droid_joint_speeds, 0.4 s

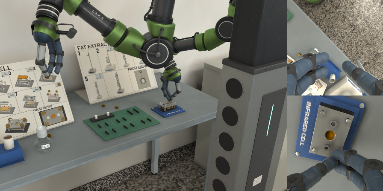R joints -24 10 62 2 -112 3, 398 -75 57, 1 -1 -100, 93 36 1, 0, tips 0 -5 143, 12 4 146, -12 5 146. L joints 62 0 128 -39 -108 -129, 191 569 370, 0 0 -100, -67 74 0, 19, tips 0 19 146, 12 -17 146, -12 -17 146. Torso joints 803. Base. Camera -678 854 681, 75 -53 -40, -57 -82 2

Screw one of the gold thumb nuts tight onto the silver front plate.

[0.29, -0.24, 0.31, 1.02, 0.59, 1.72, 1.00, 0.000, 0.000, 0.000, 0.000, 0.000, 0.000, 0.000, 0.000, 0.000, 0.00, 0.00, 0.00, 0.00, 0.00, 0.00, 0.84, 0.000, 0.000, 0.000, 0.000, 0.000, 0.000, 0.000, 0.000, 0.000, 0.000, 0.000, 0.000, 0.000]
